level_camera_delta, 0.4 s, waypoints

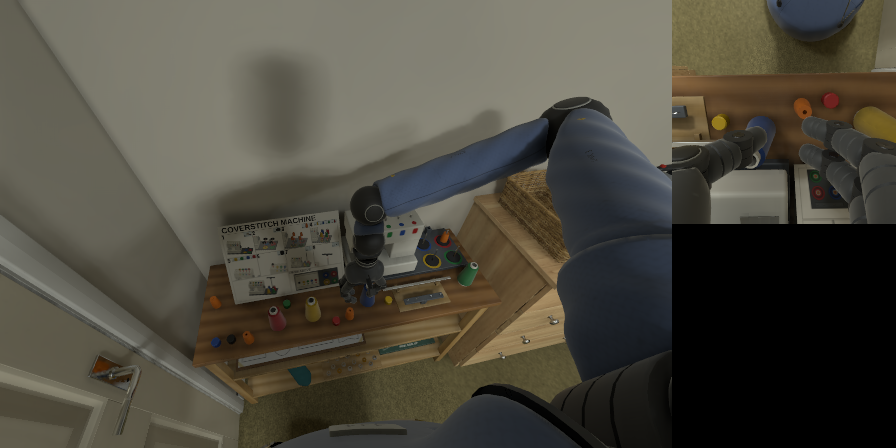R 79 735 409, 0 100 1, -99 0 -12, 34, tips 0 -29 177, 15 27 178, -15 27 178. Base. Camera 880, 0 71 70, 100 0 0

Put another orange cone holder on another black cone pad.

R470506491500500501501t500500500i500501500m500500500 B500500501
